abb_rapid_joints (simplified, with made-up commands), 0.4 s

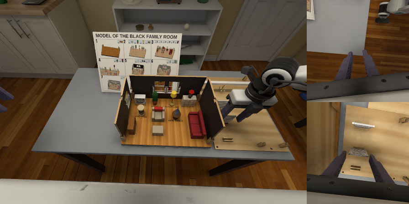R joints 95 63 -114 111 -96 70 -131, 418 -312 78, 3 0 -100, 0 -100 0, 70. L joints 111 87 -88 118 102 -109 -43, 330 410 286, 0 0 -100, -97 -23 0, 30. Torso joints 384. Base. Head 2 54. Camera 143 2 563, 59 2 -81, 3 -100 0
T_ROB_R: MoveAbsJ [95.4,63.4,-113.9,111.1,-96.1,70.0,-131.5], v10, fine, tool0;
T_ROB_R: g_MoveTo 70.1;
T_ROB_L: MoveAbsJ [111.0,87.0,-88.3,118.4,102.3,-109.2,-43.0], v10, fine, tool0;
T_ROB_L: g_MoveTo 30.1;
Set_torso [383.6];
Set_base [0.0,0.0,0.0];
Set_head [1.9,54.1];

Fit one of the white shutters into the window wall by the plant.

T_ROB_R: MoveAbsJ [96.1,63.7,-113.4,111.5,-95.5,71.0,-131.7], v10, fine, tool0;
T_ROB_R: g_MoveTo 51.1;
Set_base [0.2,0.0,0.0];
